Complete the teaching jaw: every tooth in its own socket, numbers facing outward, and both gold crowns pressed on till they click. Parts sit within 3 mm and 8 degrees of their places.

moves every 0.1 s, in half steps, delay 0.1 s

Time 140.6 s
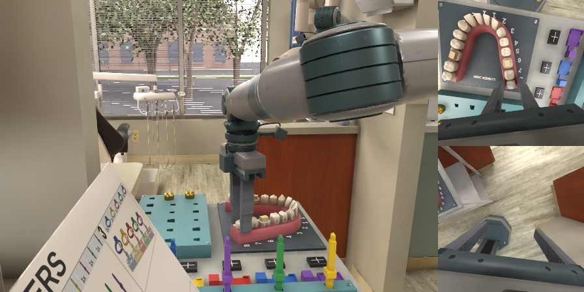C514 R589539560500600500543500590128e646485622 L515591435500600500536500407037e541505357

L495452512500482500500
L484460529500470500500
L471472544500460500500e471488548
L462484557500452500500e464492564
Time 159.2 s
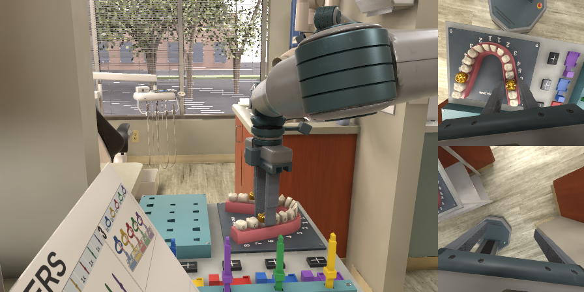C514 R589539560500600500543500590128e646485622 L529590441500600500537500407037e540505358

L504446502
L510422507e496464504
L523402520e491454515
L540392537
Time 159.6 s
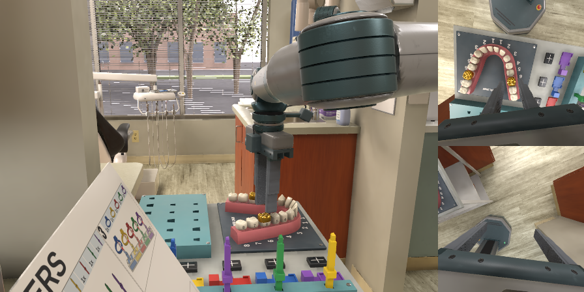C514 R589539560500600500543500590128e646485622 L529581441499600500537501407037e540502358

L557400552
L564414561
L566436559
L560452554
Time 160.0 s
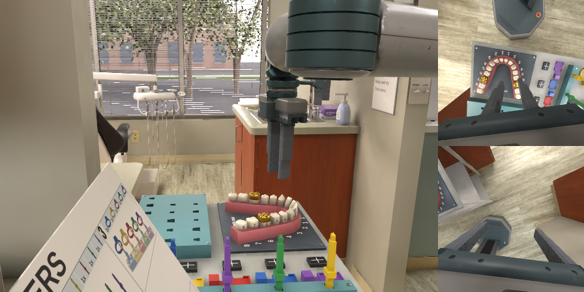C514 R589539560500600500543500590128e646485622 L538565450499600500537501407037e537494363

L547470541
L532482528
L519492513500502498500
L510496505
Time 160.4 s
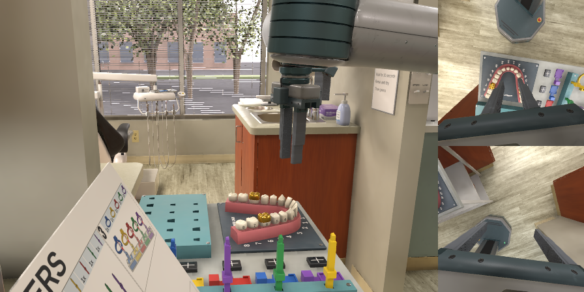C514 R589540561500600500543500590128e646485622 L545560457499600500537500407037e533491372

hold
hold
hold
hold
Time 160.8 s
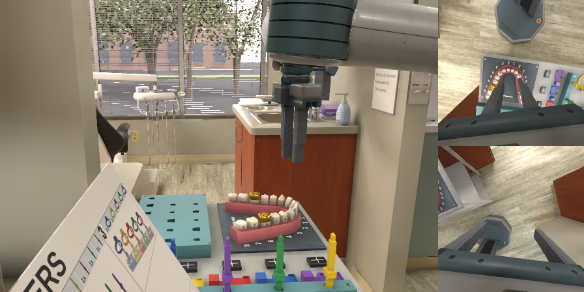C514 R589539560500600500543500590128e646485622 L545560457500600500536500407037e533491373

hold
hold
hold
hold
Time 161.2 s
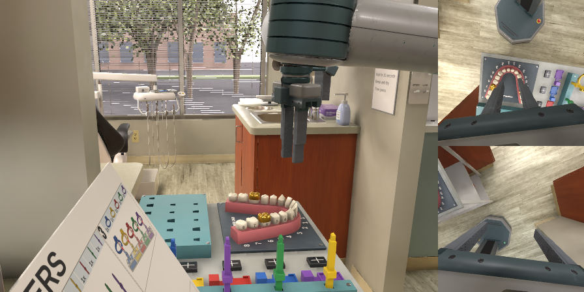C514 R589539561500600500543500590128e646485622 L545560457500600500536500407037e533491373

done
